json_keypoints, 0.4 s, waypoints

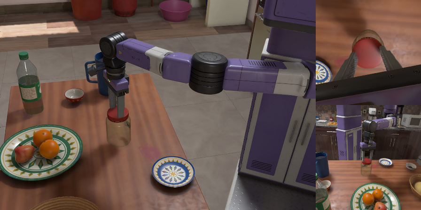R 366 -691 148, 0 0 -100, -64 -77 0, 55. Camera 1371 -189 964, -77 -26 -58, -34 94 3
{"arm": {"points": [366.0, -690.4, 268.5, 390.5, -661.7, 148.5, 342.1, -719.5, 148.5]}}

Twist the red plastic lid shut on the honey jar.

{"arm": {"points": [365.4, -688.5, 252.6, 392.1, -661.6, 132.7, 339.5, -715.5, 132.5]}}
